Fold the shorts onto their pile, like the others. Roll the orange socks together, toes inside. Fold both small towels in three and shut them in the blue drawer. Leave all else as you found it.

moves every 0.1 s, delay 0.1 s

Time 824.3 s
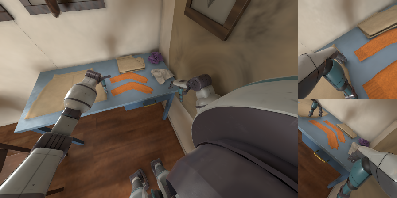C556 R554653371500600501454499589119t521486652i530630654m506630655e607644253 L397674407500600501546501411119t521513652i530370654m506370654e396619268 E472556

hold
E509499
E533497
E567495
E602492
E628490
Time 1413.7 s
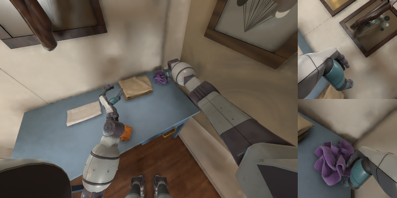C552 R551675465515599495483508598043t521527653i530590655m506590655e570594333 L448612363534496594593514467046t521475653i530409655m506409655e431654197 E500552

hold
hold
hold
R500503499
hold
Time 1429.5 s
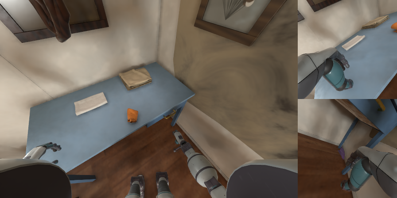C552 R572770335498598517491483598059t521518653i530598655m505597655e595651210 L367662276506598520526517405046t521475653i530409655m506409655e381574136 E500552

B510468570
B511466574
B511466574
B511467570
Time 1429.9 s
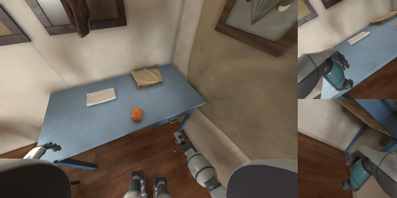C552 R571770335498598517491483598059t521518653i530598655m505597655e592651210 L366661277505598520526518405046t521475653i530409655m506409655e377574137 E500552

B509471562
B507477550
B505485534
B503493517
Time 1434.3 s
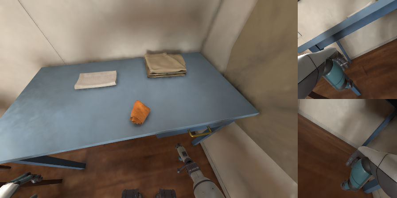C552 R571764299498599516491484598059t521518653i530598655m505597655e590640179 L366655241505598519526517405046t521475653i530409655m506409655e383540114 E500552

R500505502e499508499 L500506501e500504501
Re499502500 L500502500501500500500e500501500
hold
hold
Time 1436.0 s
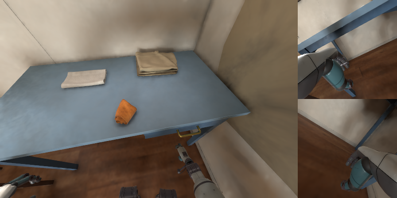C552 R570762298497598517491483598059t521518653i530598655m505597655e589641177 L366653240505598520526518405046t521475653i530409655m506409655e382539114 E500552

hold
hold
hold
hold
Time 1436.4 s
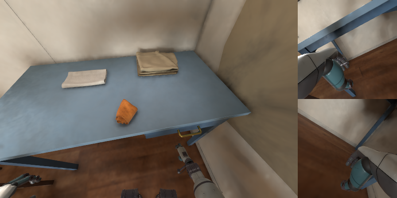C552 R571762298498598517491483598059t521518653i530598655m505597655e590641177 L366654240505598520526518405046t521475653i530409655m506409655e383538114 E500552

hold
hold
R500499500 L500502500
Re502503497 L500505500e499503501
Re503505496 L500508500e499505502
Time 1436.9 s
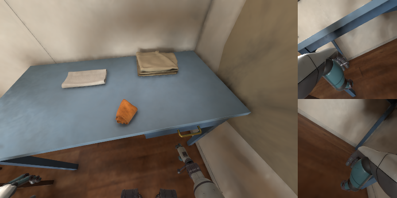C552 R571762298498598517491483598059t521518653i530598655m505597655e590641177 L366654240506598520526518405046t521475653i530409655m506409655e383539114 E500552

R500500500e503508494 L500510499e500507502
Re503508494 L500512499e500509502
Re504509493 L500515500e500511503
Re505510493 L500517500e500513503
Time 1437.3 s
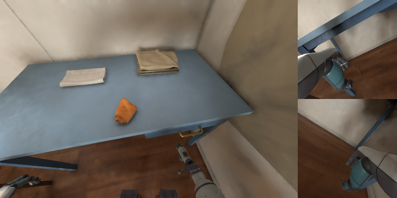C552 R571758297498599517491483598059t521518653i530598655m505597655e591639174 L366654239506598520526518405046t521475653i530409655m506409655e383537114 E500552

Re506512492 L500519500e500515504
Re506513491 L500520500e501515504
Re506514491 L500521500e500516505
Re505514491 L500522500e501517505
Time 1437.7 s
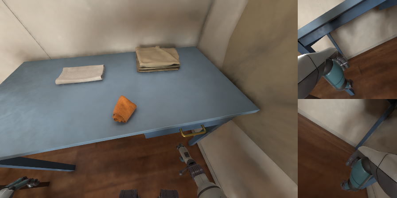C552 R571750295498598517491483598059t521518653i530598655m505597655e593636169 L366654237506598520526518405046t521475653i530409655m506409655e383535113 E500552

R500499501e505514492 L500524500e501518505
Re506514492 L500524500e501519505
Re506514492 L500524500e501518506
Re506514492 L500524500e501518506
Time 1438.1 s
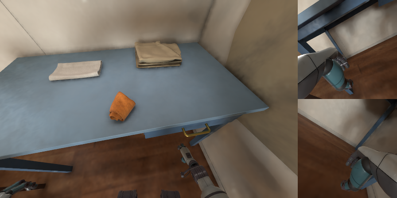C552 R571740293498598517491483598059t521518653i530598655m505597655e595632162 L366653234506598520526518405046t521475653i530409655m506409655e383533112 E500552

Re506514493 L500523501e500517506
Re506514493 L500522501e501517506
R500501501e506514494 L500521500e501515506
Re505514494 L500520500e501514506
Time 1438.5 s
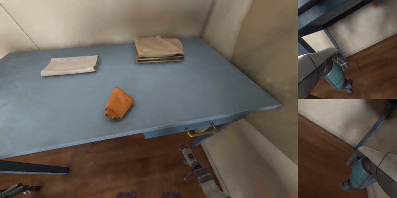C552 R571730289498598517491483598059t521518653i530598655m505597655e598627156 L366652231506598520526518405046t521475653i530409655m506409655e383529111 E500552

Re505513494 L500518500e501512507
Re505512494 L500516500e501511506
Re504510496 L500514500e501510505
R500501500e503508497 L500512500e501509504
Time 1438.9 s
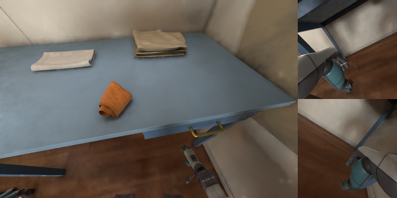C552 R571720286498598517491483598059t521518653i530598655m505597655e600622150 L366650228506598520526518405046t521475653i530409655m506409655e384524110 E500552

Re502506498 L500510500e501508503
L500508500e500506502
Le500503501
hold
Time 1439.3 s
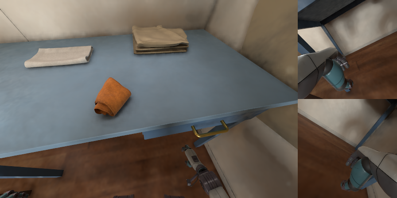C552 R571715284498598517491483598059t521518653i530598655m505597655e601620148 L366649226506598520526518405046t521475653i530409655m506409655e384522110 E500552

hold
hold
L500501500
R500500500 L500502500
Re501503499 L500504500e500503501
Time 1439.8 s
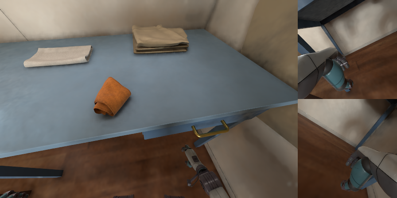C552 R571715284498598517491483598059t521518653i530598655m505597655e601619148 L366649226506598520526518405046t521475653i530409655m506409655e384522110 E500552

Re502505498 L500508500e501505503
R500500500e503507497 L500511500e501508504
Re504508497 L500514500e501510504
Re504509497 L500516500e501512505
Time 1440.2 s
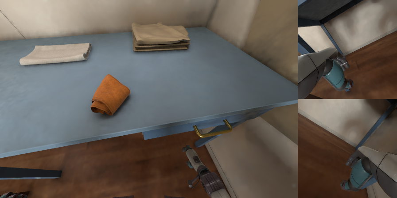C552 R571710283498598517491483598059t521518653i530598655m505597655e602617145 L366648224506598520526518405046t521475653i530409655m506409655e384520109 E500552

Re505511496 L500519500e502514506
Re505512496 L500520500e502515506
Re505512496 L500522500e502516507
Re505511496 L500522500e502517506
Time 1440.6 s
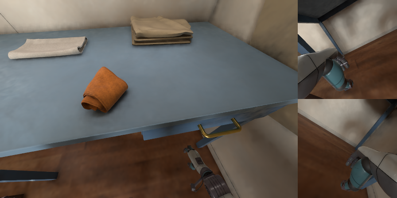C552 R571701280498598517491483598059t521518653i530598655m505597655e603612141 L366647221506598520526518405046t521475653i530409655m506409655e385516109 E500552

Re505511497 L500522500e502518506
Re504511497 L500521500e502517505
Re504511497 L500521500e501517505
R500501500e504509498 L500520500e501516504
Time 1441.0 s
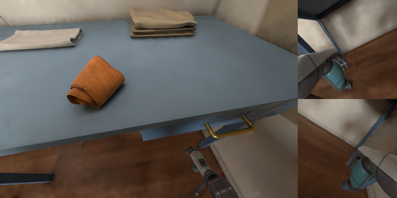C552 R571692277498598517491483598059t521518653i530598655m505597655e605607137 L366646219506598520526518405046t521475653i530409655m506409655e386514108 E500552

Re503508499 L500517500e501515503
Re502506499 L500514500e501513502
Re502505499 L500512500e501511502
L500509500
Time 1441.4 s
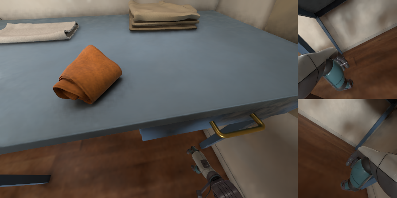C552 R571687275498598517491483598059t521518653i530598655m505597655e606605135 L366647217506598520526518405046t521475653i530409655m506409655e386514108 E500552

Re501502500 L500506500e500506501
L500503500
hold
hold
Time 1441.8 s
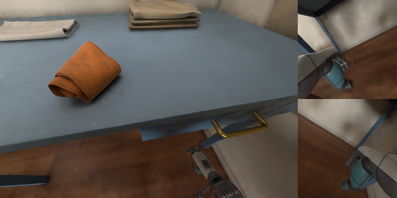C552 R571685275498598517491483598059t521518653i530598655m505597655e607604134 L366648217506598520526518405046t521475653i530409655m506409655e386515108 E500552

R502502518501504498500
R503504537502508496500
R504505548502510495500
R506505548501509495500
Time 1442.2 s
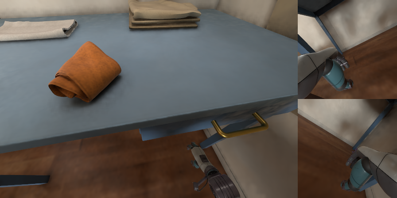C552 R572686284502598519497481598059t521518653i530598655m505597655e601611137 L366648217506598520526518405046t521475653i530409655m506409655e386515108 E500552

R508504548501509495500
R509504548501508495500
R510505548501507495500
R511505548501507495500t500501500i500499500
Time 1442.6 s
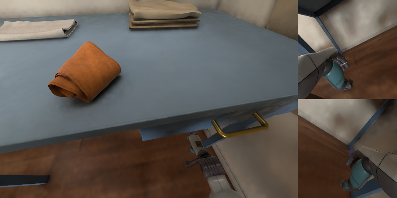C552 R576688303510598519507480598059t521518653i530598655m505597655e587627152 L366648217506598520526518405046t521475653i530409655m506409655e386515108 E500552

R513506549500506495500
R514506549499506495500m500499500
R518506549499505495500e493520551
R519506549499505495500e496516551
